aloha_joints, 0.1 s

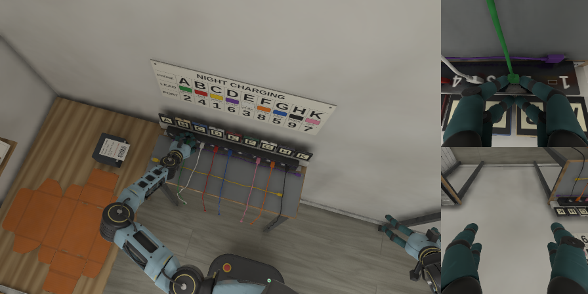R joints 27 76 22 132 -92 109 128, 391 -349 1229, 57 0 -82, 0 100 0, 112, tips 19 -66 131, 19 66 131, -19 66 131, -19 -66 131. L joints 95 73 -130 91 5 -11 5, 595 430 908, 80 -6 -59, 6 100 -1, 15, tips 19 15 130, 19 -16 131, -19 -7 131, -19 8 130. Torso joints 740. Base. Camera 150 156 2227, 32 9 -94, 27 -96 0
[1.651, 1.266, -2.277, 1.594, 0.092, -0.199, 0.081, 0.13, 0.019, 0.015, 0.130, 0.019, -0.016, 0.131, -0.019, -0.007, 0.131, -0.019, 0.008, 0.130, 0.464, 1.331, 0.380, 2.304, -1.597, 1.899, 2.238, 1.00, 0.019, -0.066, 0.131, 0.019, 0.066, 0.131, -0.019, 0.066, 0.131, -0.019, -0.066, 0.131, 0.740, 0.000, 0.000, 0.000]

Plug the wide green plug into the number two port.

[1.650, 1.274, -2.275, 1.602, 0.087, -0.201, 0.080, 0.13, 0.019, 0.013, 0.129, 0.019, -0.016, 0.131, -0.019, -0.006, 0.130, -0.019, 0.007, 0.130, 0.464, 1.330, 0.382, 2.305, -1.597, 1.901, 2.238, 1.00, 0.019, -0.066, 0.131, 0.019, 0.066, 0.131, -0.019, 0.066, 0.131, -0.019, -0.066, 0.131, 0.740, 0.000, 0.000, 0.000]
